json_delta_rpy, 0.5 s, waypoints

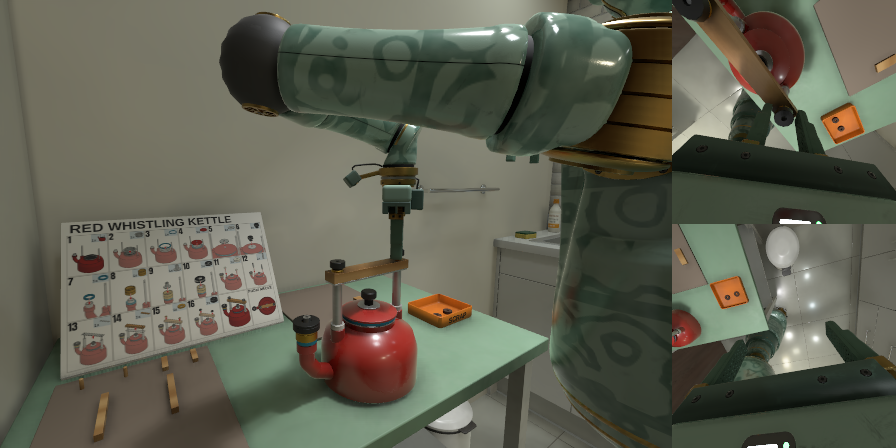R 381 -297 410, 3 1 -100, -1 -100 -1, 110. L 363 174 220, -1 0 -100, 69 -72 0, 33. Base. Camera -42 570 345, 83 -54 -13, -54 -84 0

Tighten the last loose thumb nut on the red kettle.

{"right": {"position": {"x": -0.1, "y": 0.2, "z": 0.2}}, "left": {"position": {"x": -0.9, "y": -0.5, "z": 0.3}, "rotation": {"roll": 0.4, "pitch": 0.1, "yaw": 52.6}, "grip": 0.23}}
